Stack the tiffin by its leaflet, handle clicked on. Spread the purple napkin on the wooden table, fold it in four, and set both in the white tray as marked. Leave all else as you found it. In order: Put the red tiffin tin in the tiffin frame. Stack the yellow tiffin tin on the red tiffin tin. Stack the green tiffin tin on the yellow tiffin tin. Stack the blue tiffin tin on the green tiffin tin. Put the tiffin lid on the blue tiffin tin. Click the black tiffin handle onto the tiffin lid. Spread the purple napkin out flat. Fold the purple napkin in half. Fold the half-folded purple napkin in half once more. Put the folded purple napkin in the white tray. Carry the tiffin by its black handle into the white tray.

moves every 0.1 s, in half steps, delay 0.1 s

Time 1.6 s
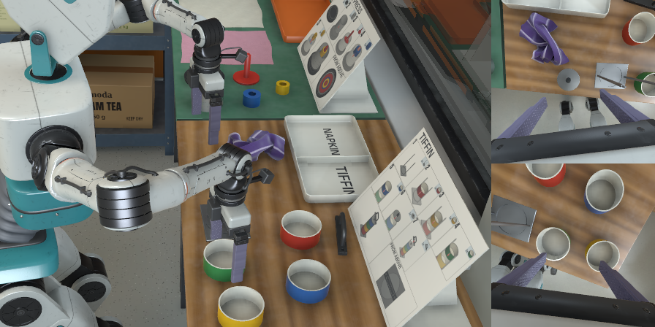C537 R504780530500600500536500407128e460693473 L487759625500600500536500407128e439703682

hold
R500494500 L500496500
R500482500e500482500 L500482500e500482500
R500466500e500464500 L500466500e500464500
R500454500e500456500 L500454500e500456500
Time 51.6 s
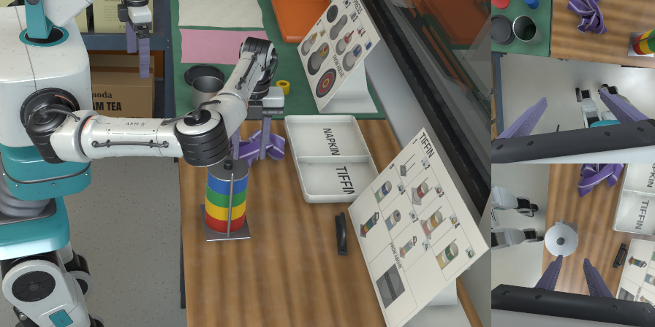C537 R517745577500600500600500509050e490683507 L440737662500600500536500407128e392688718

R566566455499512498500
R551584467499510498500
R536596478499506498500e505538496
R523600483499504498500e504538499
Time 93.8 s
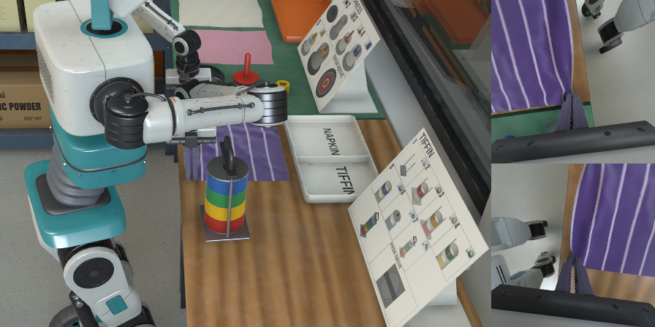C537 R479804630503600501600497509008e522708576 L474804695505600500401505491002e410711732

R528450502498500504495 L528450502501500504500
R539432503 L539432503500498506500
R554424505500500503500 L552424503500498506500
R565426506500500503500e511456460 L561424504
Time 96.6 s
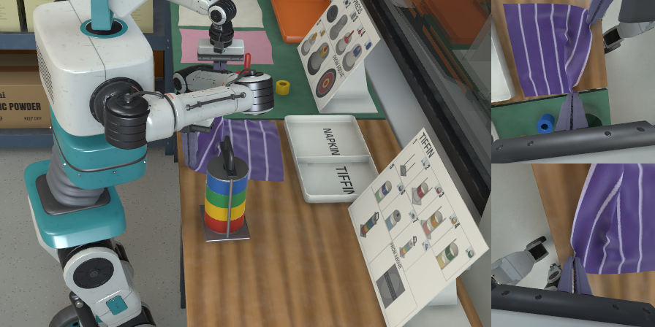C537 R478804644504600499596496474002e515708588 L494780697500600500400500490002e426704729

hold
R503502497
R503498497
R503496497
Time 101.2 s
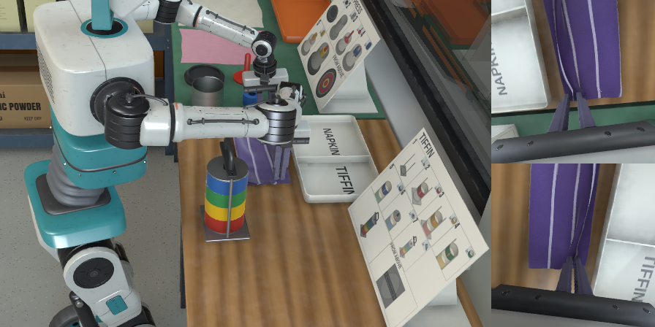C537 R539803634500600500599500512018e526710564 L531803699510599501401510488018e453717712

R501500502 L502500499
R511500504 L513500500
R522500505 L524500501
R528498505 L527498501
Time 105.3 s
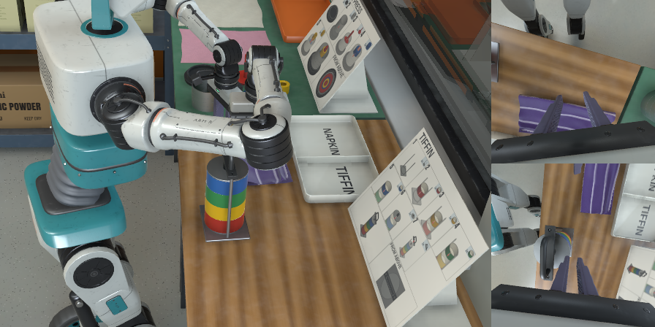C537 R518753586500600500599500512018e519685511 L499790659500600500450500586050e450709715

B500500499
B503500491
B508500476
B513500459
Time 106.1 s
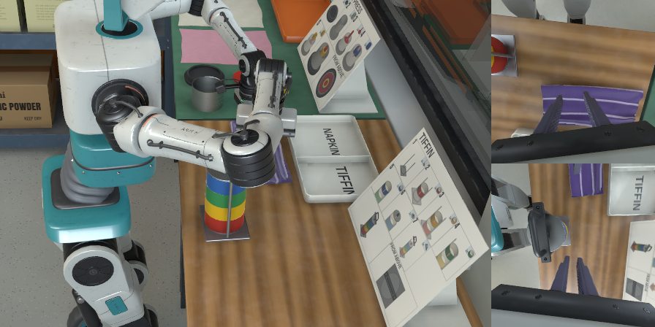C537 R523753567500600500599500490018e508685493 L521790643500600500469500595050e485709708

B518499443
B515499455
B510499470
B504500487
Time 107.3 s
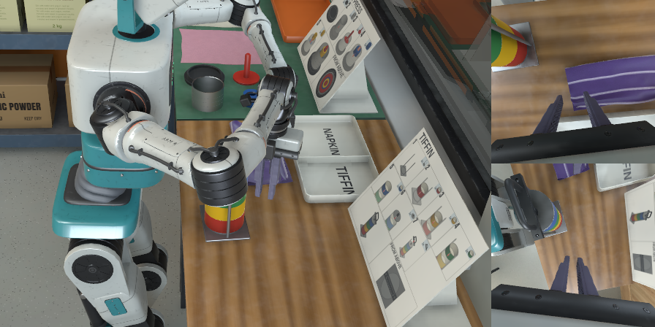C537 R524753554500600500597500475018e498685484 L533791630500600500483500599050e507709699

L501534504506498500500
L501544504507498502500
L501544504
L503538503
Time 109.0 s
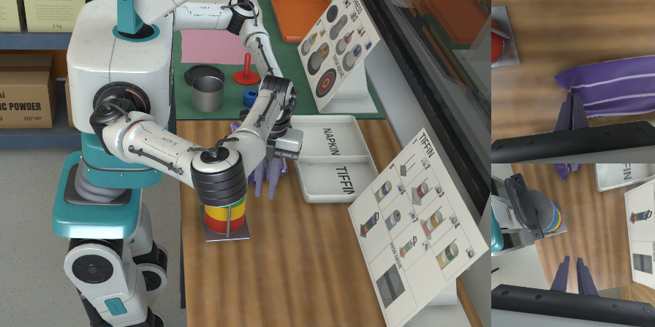C537 R524753554500600500597500475018e498685483 L533804634499600504482496598004e506715699

Le487540506
L500506503500500500500e480558507
Le477564504
Le476564499
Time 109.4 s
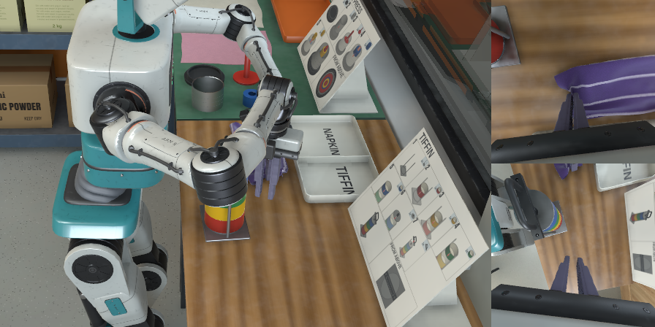C537 R524753554500600500597500475018e498685483 L533804634499600503482496598003e504722700

Le475564495
Le473564489
Le471564485
Le472562482
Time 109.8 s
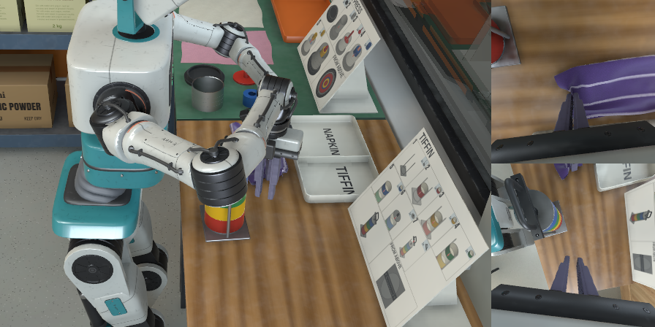C537 R524753554500600500597500475018e498685483 L533804634499600503482497598003e497739698

Le471560478
Le470558473
L500504503e475546477
L500500503e491518489
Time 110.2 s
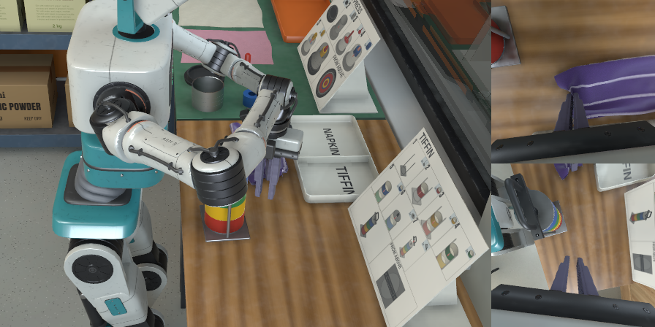C537 R524753554500600500597500475018e498685483 L533804634499600503482497598003e492748694

L500490506500500500495e501492507
L498478513496500498500e502476527
L495462522490500498500e495468546
L493442538485500497500
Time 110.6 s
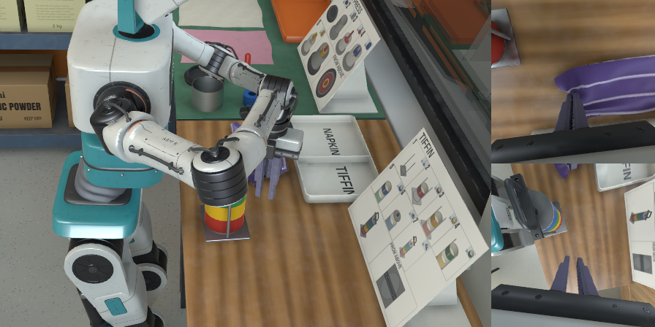C537 R524753554500600500597500475018e498685483 L532801636499600502482498598002e491748695

L490430553477500498500
L487430566473500496500
L486436577473500496500
L484448584473500496500
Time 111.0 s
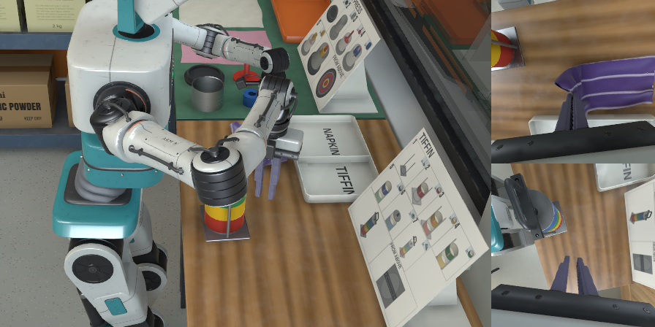C537 R524753554500600500597500475018e498685483 L530787647503599487482514597002e482741712

L484466589472500498500
L482488594471500496500e388452566
L483510595471500496500
L484530592472500495500
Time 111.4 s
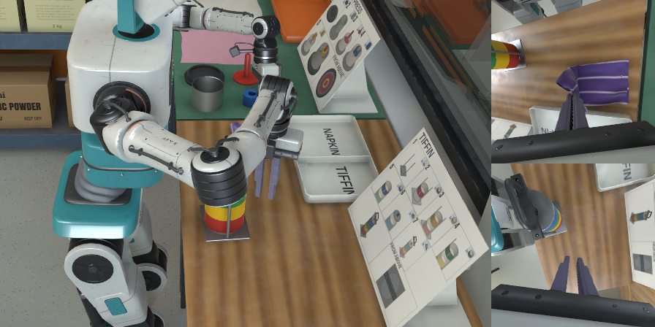C537 R524753554500600500597500475018e498685483 L527780666506594466483535592002e460730729

L487542587476500494500
L488548576482500494500
L489548562486500496500
L492544546490500498500
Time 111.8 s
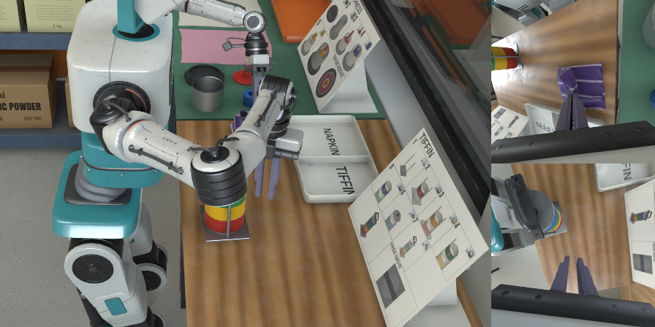C537 R524753554500600500597500475018e498685483 L523788685510585449485552584002e444719735

L496538532494502500500e490550488
L497528521497502500500e484596472
L497524518497500500524e482638445
L494518515498498501500e490614445
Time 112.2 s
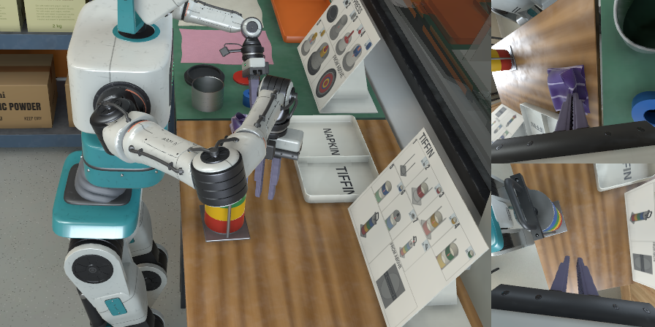C537 R524753554500600500597500475018e498685483 L522796694511582443486558581002e440737729

Le498552470
L498502501
hold
hold
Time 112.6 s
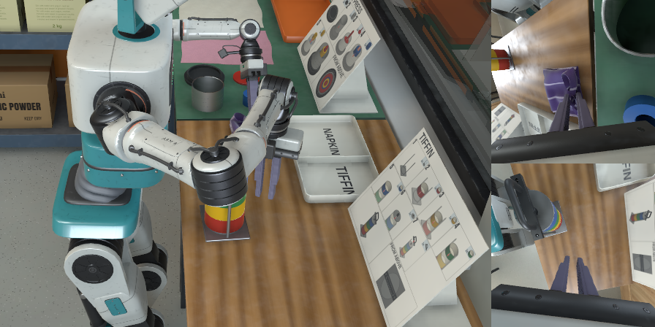C537 R524753554500600500597500475018e498685483 L522798695511581443485558580025e440743725

hold
L498498510500498503500e502516490
L497494524498494504500e502518487
L494488536500492506500
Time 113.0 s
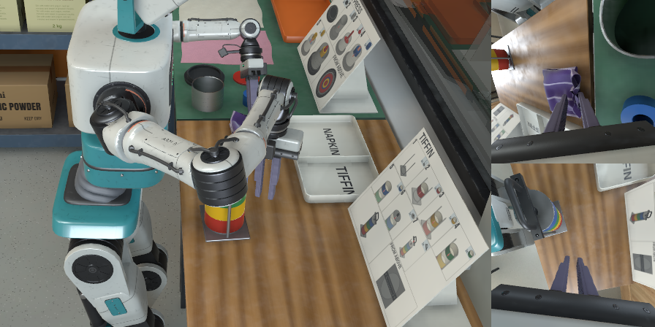C537 R524753554500600500597500475018e498685483 L521797697511581443483558579026e440746724

L491482545505490509500
L494470534512492508500
L498460513521496506518
L501460483528500505500
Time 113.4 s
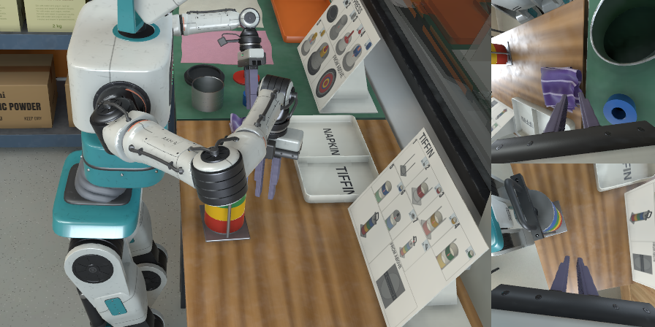C537 R524753554500600500597500475018e498685483 L520791704509587451475550583026e440740727

L505466456532502504500
L510480434532504504500
L511494417529506504500
L512502409528506505500
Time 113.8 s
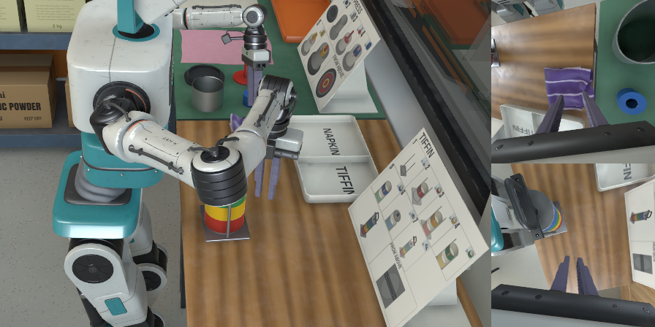C537 R524753554500600500597500475018e499685484 L521787693505595471476530592044e444737729

L514504407527506504500e586522472
L513504410525508502500e592506472
L511504417524506503500e594496468
L508504435518504503500e579490470
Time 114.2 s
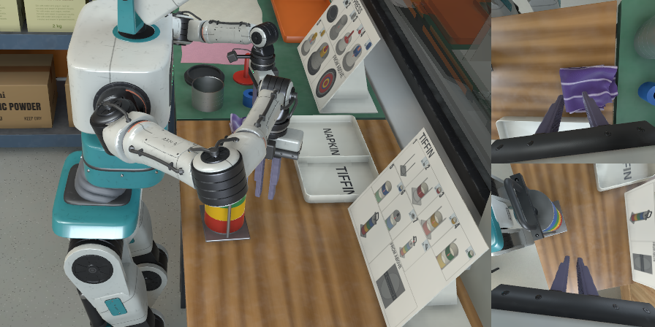C537 R524753554500600500597500475018e498685484 L524787673501600491480509598044e462741723

L505502456513504502500e554490478
L502502477507502502500e529492488
hold
L500500497
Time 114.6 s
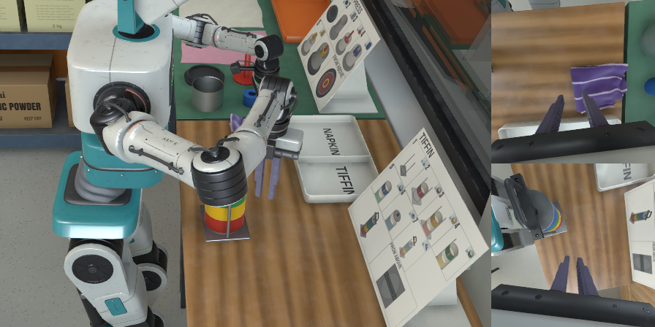C537 R524753554500600500597500475018e498685484 L525788665500600501482499598044e476739718

hold
L500500500499500498510
L501508504500500500500
L501518510503500500500e497494505
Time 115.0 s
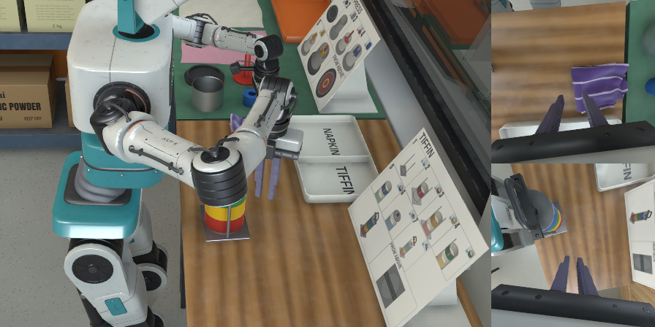C537 R524753554500600500597500475018e498685484 L525788665500600500482500598044e476739718

L502534514504498502500e496488508
L502546521506496500500e494494508
L501552520506496500500
L499548511
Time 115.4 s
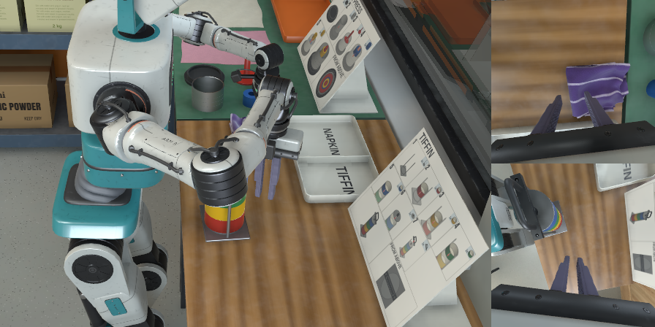C537 R524753554500600500597500475018e498685483 L526796669499600504480496598054e475738720

L500536506
L500528503500500500482
L501516504
L500504506500500500464
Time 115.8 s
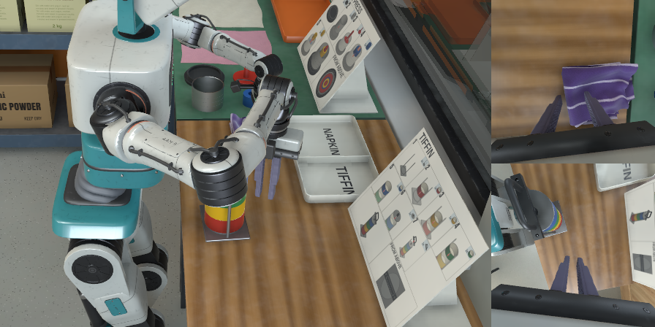C537 R524753554500600500597500475018e498685483 L526804670499600504479495598054e473740719

L497502515
L495502525503500500460
L495502525500500500490
L494502524500500500492
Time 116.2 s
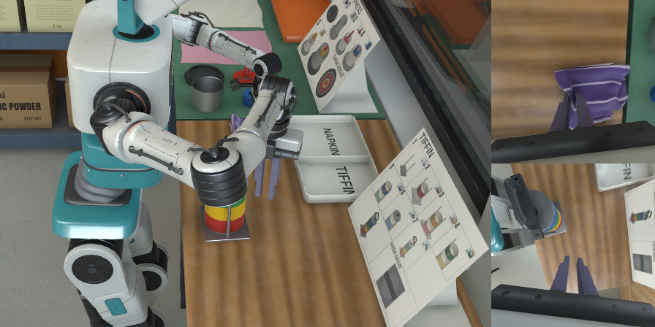C537 R524753554500600500597500475018e498685483 L525804674499600505480495598015e471739721

L496502519500500500493
L496502508500500500490
L498502504500500500490
L498502501500500500490
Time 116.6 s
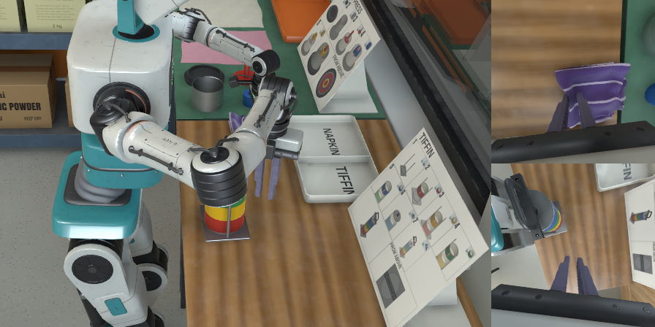C537 R524753554500600500597500475018e498685483 L524804677499600505479495598014e469737723

L500502500500500500493
L500502500501500502493
L500502500501500502493
L500504500500500500500
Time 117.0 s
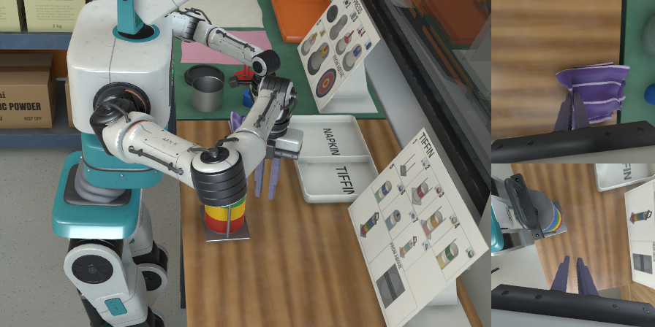C537 R524753554500600500597500475018e498685484 L524804677499600505480495598006e469737723

hold
hold
L500500500500500500490
L500498500
L500494500
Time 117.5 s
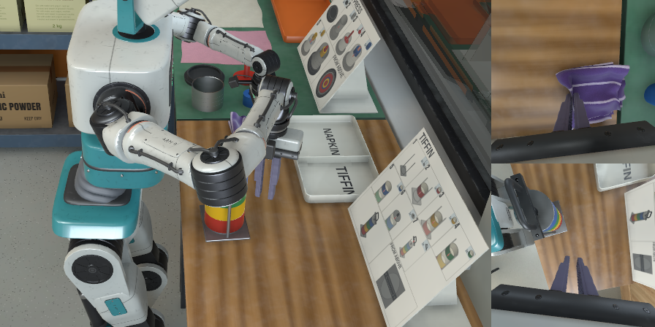C537 R524753554500600500597500475018e498685484 L524803677499600505480495598005e469737723

L498490501
L498480504
L498468510501500502500
L497448521507500502500
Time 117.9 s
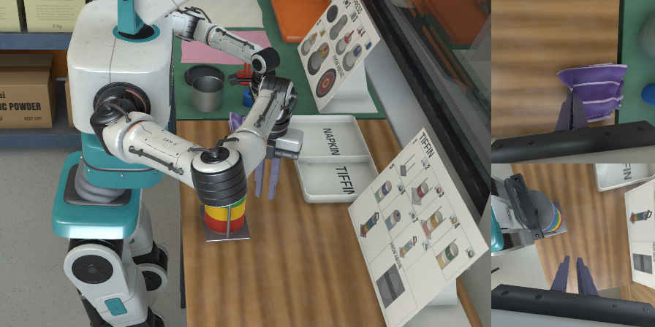C537 R524753554500600500597500475018e498685484 L524801677499600505479495598003e469736724

L497426531510500502500
L500410537513502502500e516454513
L505404540514502504500e524436513
L516404541518502506500e538430505
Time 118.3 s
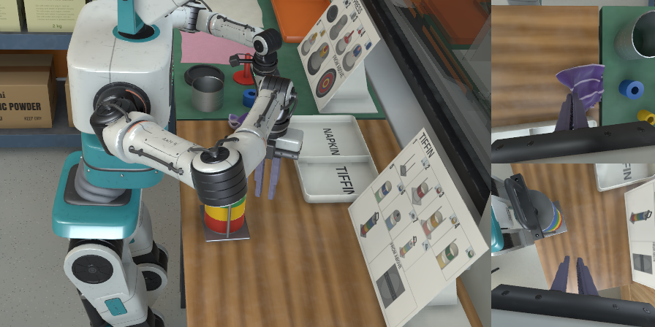C537 R524753554500600500597500475018e498685484 L524783684498599513481487597003e472725727

L529406541521502506500e547434494
L551416536522502505500e560436481
L573434530524504503500e568436469
L592454525524504503500e572440455
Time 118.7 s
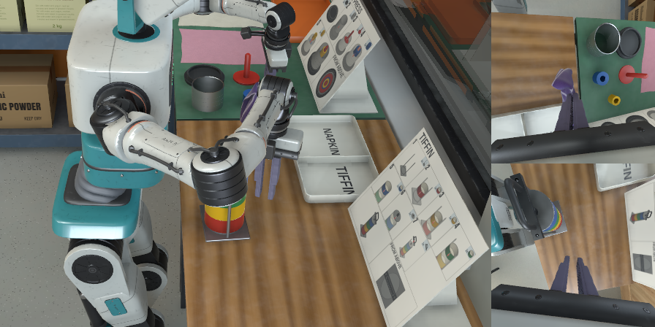C537 R524753554500600500597500475018e498685484 L533764693494596528483471594003e484711723

L602474516520504502500e573440447
Re499506498 L608490511518506500500e569444436
L608496511518506500500e566448426
L604504514520506499500e560460423
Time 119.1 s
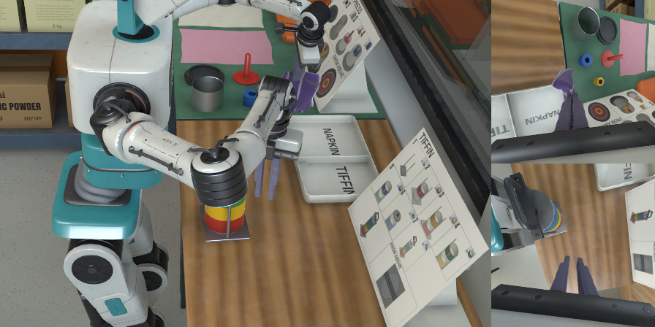C537 R524753554500600500597500475018e498685484 L551759696492591541486458590003e496701713

L593516524520506499500e553492424
L564534530516506500500e531510447
L532550535512504498500
L513558515503502497500
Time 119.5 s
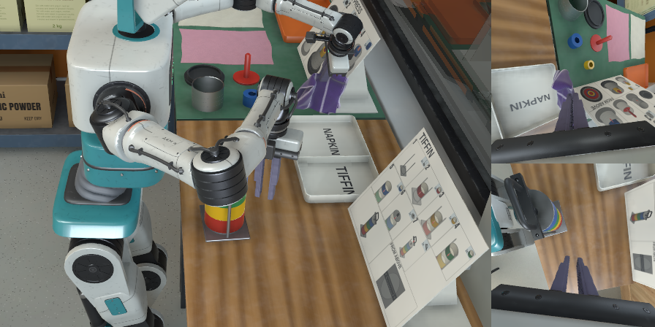C537 R524753554500600500597500475018e498685484 L570762701492584553490446584003e508697697

L506566482496502498500
L507572450490502498500
L509576430487500498500
L508578420486500499500
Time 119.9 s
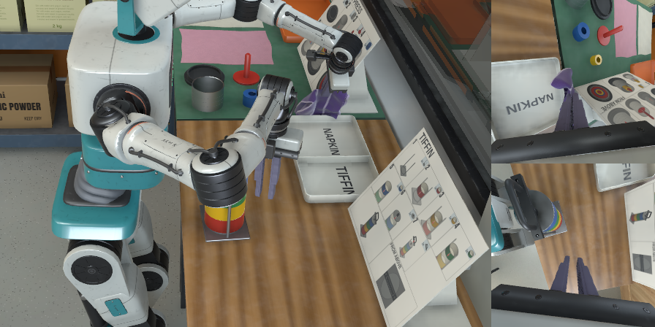C537 R524753554500600500597500475018e498686484 L573777697494586551490449585003e511707692

L508574417485500497500
L509562424485500497500
L508548435487502498500
L507538447490502498500
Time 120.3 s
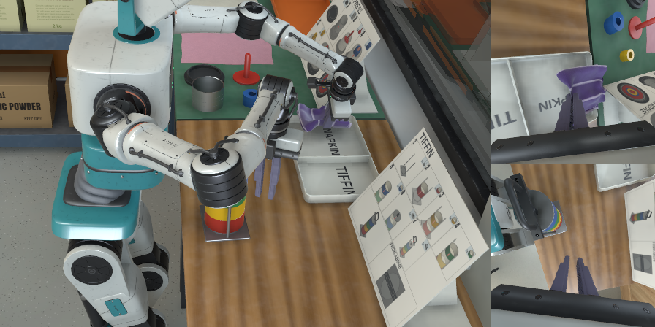C537 R524753554500600500597500475018e498686484 L575792680495591541489459590003e513714684

L505534454492500499500
L505528459492500499500
L504522465493500498500
L502514477
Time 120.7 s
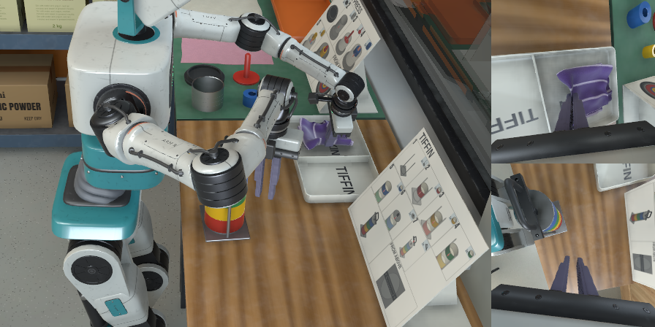C537 R524753554500600500597500475018e498686484 L576799670496593535489464593003e514718678

hold
hold
hold
hold
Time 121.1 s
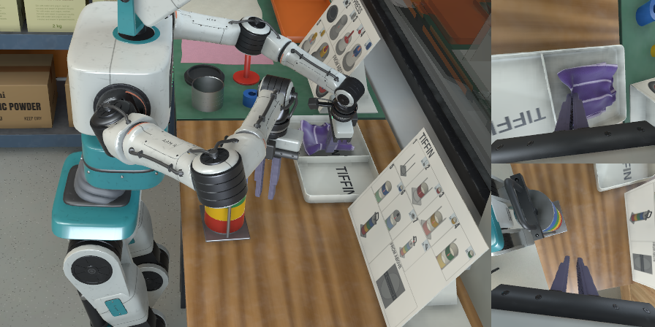C537 R524753554500600500597500475018e498686484 L576800668496594535489465593003e514719678

R496500485 L500500500500500500513
R489500468 L500498500498500501500
R482500445 L500498497494500500500
R477500426 L500500494492500499500
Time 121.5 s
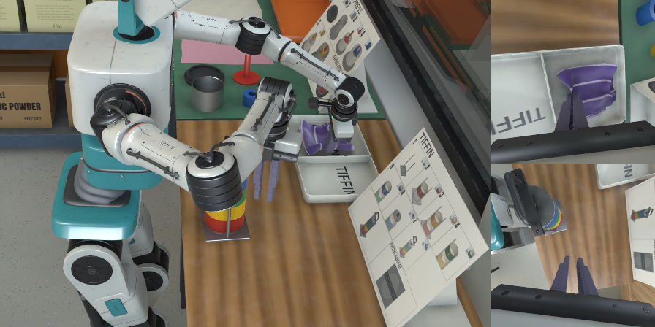C537 R523753551500600500597500475018e495687481 L576800668495594534489466593003e514718678

R473500418 L501502492489500499500
R473500421 L502502490487500498500
R480500439 L501500492486500499500
R488500461 L501500492486500499500
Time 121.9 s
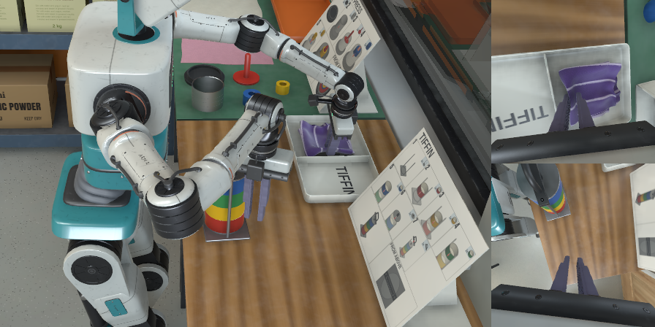C537 R517753534500600501597500475018e479693469 L576800666497596527488473596016e513718681

R495500481 L501502492486500499500
L501502492486500499500
L501500492487500498500
L502496493487500498500
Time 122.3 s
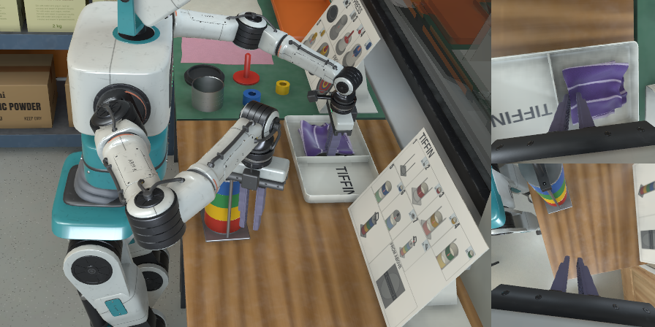C537 R516753529500600500597500476018e474695467 L577801664498599516488484598016e512719685

L500478494487500498500
L499458498489500499500
L500440500489500499500
L500432500489500499500
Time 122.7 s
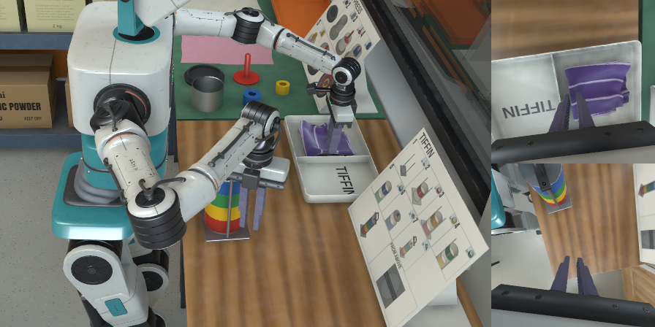C537 R516753529500600500597500475018e474695467 L577796663499600507488493599016e510717690

L500442500492500499500
L499458498494500500500
L500464500
L497460497498498501500e503474503
